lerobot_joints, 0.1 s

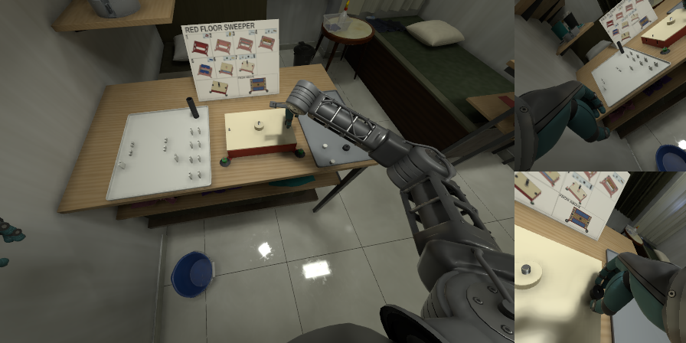R joints 57 51 -54 92 36 -85 66, 640 -368 918, -1 0 -100, 82 -57 -1, 32, tips 15 23 124, 24 70 125, 6 71 125, -10 41 65. L joints 15 61 19 121 74 -97 6, 449 407 1080, 1 1 -100, -95 30 -1, 28, tips 15 -25 125, 24 -69 126, 7 -69 126, -10 -40 66. Torso joints 299. Base. Head -25 61. Camera 219 -28 1445, 43 -20 -88, -42 -91 0
{"right_j1.pos": 57.1, "right_j2.pos": 50.8, "right_j3.pos": -53.8, "right_j4.pos": 91.5, "right_j5.pos": 36.3, "right_j6.pos": -84.6, "right_j7.pos": 65.7, "right_grip.pos": 34, "right_thumb_x.pos": 15.5, "right_thumb_y.pos": 23.3, "right_thumb_z.pos": 124.1, "right_index_x.pos": 23.9, "right_index_y.pos": 70.3, "right_index_z.pos": 125.2, "right_middle_x.pos": 5.7, "right_middle_y.pos": 70.6, "right_middle_z.pos": 125.4, "right_ring_x.pos": -9.9, "right_ring_y.pos": 40.5, "right_ring_z.pos": 65.1, "left_j1.pos": 15.2, "left_j2.pos": 60.5, "left_j3.pos": 19.2, "left_j4.pos": 121.2, "left_j5.pos": 73.8, "left_j6.pos": -96.8, "left_j7.pos": 5.6, "left_grip.pos": 30, "left_thumb_x.pos": 14.9, "left_thumb_y.pos": -25.1, "left_thumb_z.pos": 124.7, "left_index_x.pos": 23.6, "left_index_y.pos": -68.6, "left_index_z.pos": 125.5, "left_middle_x.pos": 6.5, "left_middle_y.pos": -68.6, "left_middle_z.pos": 125.6, "left_ring_x.pos": -9.8, "left_ring_y.pos": -40.0, "left_ring_z.pos": 65.7, "t1.pos": 299.1, "forward.pos": 0.0, "left.pos": 0.0, "turn_left.pos": 0.0, "pan.pos": -24.9, "tilt.pos": 61.4}

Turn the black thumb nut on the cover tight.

{"right_j1.pos": 55.7, "right_j2.pos": 57.3, "right_j3.pos": -53.0, "right_j4.pos": 91.8, "right_j5.pos": 51.5, "right_j6.pos": -66.8, "right_j7.pos": 36.6, "right_grip.pos": 34, "right_thumb_x.pos": 15.6, "right_thumb_y.pos": 23.0, "right_thumb_z.pos": 124.2, "right_index_x.pos": 23.9, "right_index_y.pos": 69.5, "right_index_z.pos": 125.2, "right_middle_x.pos": 5.7, "right_middle_y.pos": 70.8, "right_middle_z.pos": 125.5, "right_ring_x.pos": -9.9, "right_ring_y.pos": 40.5, "right_ring_z.pos": 66.1, "left_j1.pos": 15.0, "left_j2.pos": 60.5, "left_j3.pos": 19.2, "left_j4.pos": 121.2, "left_j5.pos": 73.6, "left_j6.pos": -96.7, "left_j7.pos": 5.6, "left_grip.pos": 30, "left_thumb_x.pos": 15.0, "left_thumb_y.pos": -24.5, "left_thumb_z.pos": 124.9, "left_index_x.pos": 23.6, "left_index_y.pos": -68.5, "left_index_z.pos": 125.6, "left_middle_x.pos": 6.5, "left_middle_y.pos": -68.8, "left_middle_z.pos": 125.9, "left_ring_x.pos": -9.8, "left_ring_y.pos": -39.9, "left_ring_z.pos": 65.8, "t1.pos": 300.3, "forward.pos": 0.0, "left.pos": 0.1, "turn_left.pos": 0.0, "pan.pos": -24.7, "tilt.pos": 61.4}
